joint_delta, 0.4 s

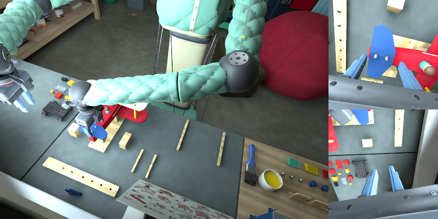R joints 60 50 -58 92 71 -98 115, 839 -380 300, 0 0 -100, 98 19 0, 26. L joints 80 7 -105 82 -98 72 -13, 756 -188 159, 0 0 -100, -100 0 0, 74. Torso joints 840. Base. Camera 1080 186 854, -60 -15 -78, -35 93 9

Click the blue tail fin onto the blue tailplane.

R501415466415459537502500 L531593499640492511544500 B500500499
